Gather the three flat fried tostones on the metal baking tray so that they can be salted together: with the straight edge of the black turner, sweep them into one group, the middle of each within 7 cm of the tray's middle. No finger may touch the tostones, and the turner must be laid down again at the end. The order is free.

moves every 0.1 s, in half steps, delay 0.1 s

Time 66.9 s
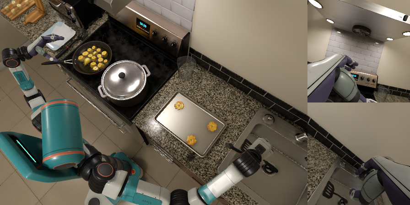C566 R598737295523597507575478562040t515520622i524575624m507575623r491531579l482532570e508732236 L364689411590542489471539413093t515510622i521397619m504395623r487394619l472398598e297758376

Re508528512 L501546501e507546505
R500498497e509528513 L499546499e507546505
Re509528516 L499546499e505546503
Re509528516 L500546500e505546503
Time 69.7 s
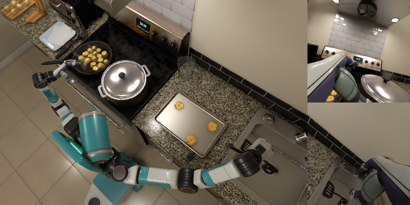C566 R598738295523597507575478562040t515520622i524575624m507575623r491531579l482532570e519757260 L365742411590542489471539413093t515510622i521397619m504395623r487394619l472398598e305813384

L500506500e503506503
L500504500
hold
hold
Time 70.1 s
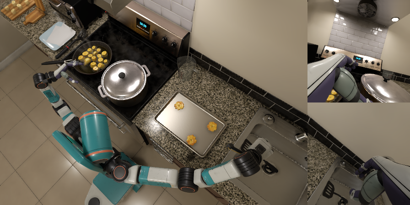C566 R598738295523597507575478562040t515520622i524575624m507575623r491531579l482532570e520758260 L365743411590542489471539413093t515510622i521397619m504395623r487394619l472398598e305814384

hold
hold
L501500501
hold
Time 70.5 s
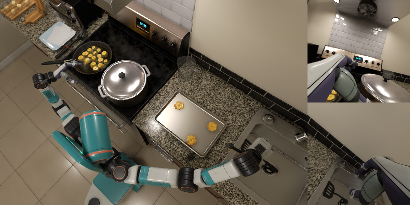C566 R598738295523597507575478562040t515520622i524575624m507575623r491531579l482532570e520758260 L364743411590542489471539413093t515510622i521397619m504395623r487394619l472398598e305814384

L500500500
hold
hold
R499500501
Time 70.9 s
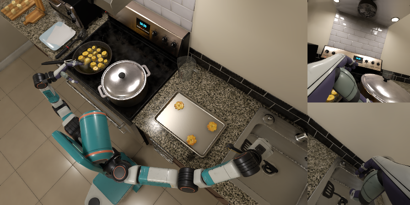C566 R598738294523597507575478562040t515520622i524575624m507575623r491531579l482532570e520758260 L365743411590542489471539413093t515510622i521397619m504395623r487394619l472398598e305814384

hold
hold
R501508501500498500500t500501500i500499500m500499500
R507522505t500497500i500502500m500502500
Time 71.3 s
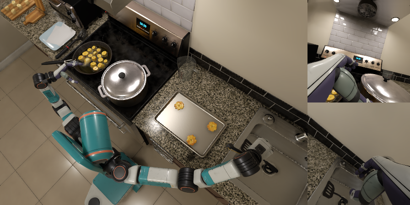C566 R598739295523597507575478562040t515520622i524575624m507575623r491531579l482532570e520758260 L364743411590542489471539413093t515510622i521397619m504395623r487394619l472398598e305814384

R515548508497494500500t500493500i500506500m500506500
R521572511496490501500t500490500i500509500m500509500
R525588516496490501500t500489499i500511499m500511499
R526594517494488500500t500489500i500511499m500511500
